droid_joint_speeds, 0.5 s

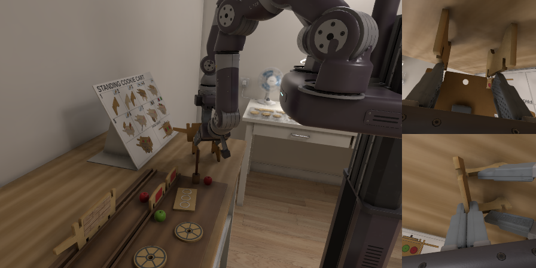R joints -7 32 40 96 1 12 -23, 396 -146 116, 0 0 -100, -49 87 0, 5. L joints -33 51 49 86 -26 -57 -4, 379 -112 69, 38 -68 -63, 87 49 0, 71. Torso joints 883. Base. Camera 187 820 432, 21 -92 -33, -97 -25 7

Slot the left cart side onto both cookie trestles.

[0.00, 0.12, 0.03, -0.08, 0.01, -0.07, -0.01, 0.95, 0.00, 0.01, 0.00, -0.01, 0.00, 0.00, 0.00, 0.25, 0.000, 0.000, 0.000, 0.000]
